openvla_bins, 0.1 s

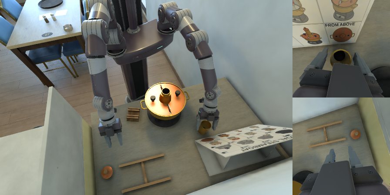R -148 220 698, 14 89 43, -98 19 -6, 44. L 345 174 840, 3 88 47, -100 0 6, 84. Base. Camera 877, -5 -56 -83

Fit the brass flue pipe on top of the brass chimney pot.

128 128 128 128 128 128 118 128 128 128 128 128 128 119 128 128 128
